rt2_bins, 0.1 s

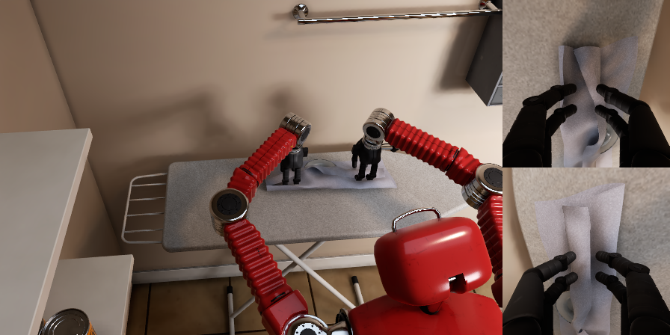R 687 -61 923, 21 0 -98, -98 3 -21, 29, tips 19 -23 147, 18 22 146, -18 22 147, -18 -22 147. L 691 181 923, 21 -1 -98, 98 -3 21, 28, tips 19 22 147, 18 -22 146, -18 -22 146, -18 22 147. Camera -333 380 1944, 72 -5 -69, -8 -100 -1

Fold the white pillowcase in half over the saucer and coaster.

0 130 128 125 128 126 128 197 128 128 128 128 128 128 128 128 128 128 128 128 130 128 125 128 125 128 197 128 128 128 128 128 128 128 128 128 128 128 128
